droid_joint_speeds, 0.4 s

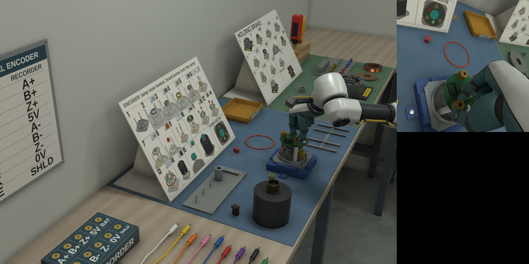R joints 32 -2 71 -40 -102 84, 518 -323 110, 0 0 -100, -3 -100 0, 4, tips 16 34 124, 16 60 125, 7 45 63, -10 43 56, -22 42 51. Torso joints 453. Base. Camera 1257 756 797, -33 -82 -46, -93 37 0

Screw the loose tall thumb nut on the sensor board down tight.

[-0.28, 0.05, 0.51, 0.20, 0.37, -0.92, 0.89, -0.002, -0.037, 0.008, -0.003, 0.034, 0.008, 0.000, 0.000, 0.000, 0.000, 0.000, 0.000, 0.000, 0.000, 0.000, 0.000, 0.000, 0.000, 0.000]
